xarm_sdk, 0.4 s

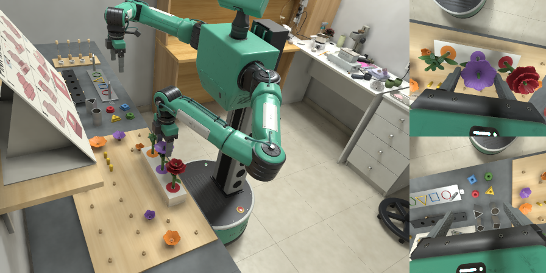R 496 -264 267, 0 0 -100, 2 100 0, 110. L 484 240 176, 0 2 -100, 1 100 2, 72. Base. Camera 880 1002 922, -47 -63 -62, -86 50 15
right.set_servo_cartesian([496.0, -264.4, 266.9, 179.9, 0.0, 179.0])
right.set_gripper_position(850)
left.set_servo_cartesian([484.3, 239.7, 176.3, 179.1, 0.2, 179.3])
left.set_gripper_position(558)
base.move(0.0, 0.0, 0.0)

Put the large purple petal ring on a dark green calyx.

right.set_servo_cartesian([495.7, -264.3, 267.2, 179.9, 0.1, 179.0])
left.set_servo_cartesian([484.3, 239.9, 168.5, 179.2, 0.3, 179.3])
left.set_gripper_position(555)
base.move(-0.1, 0.0, 0.0)
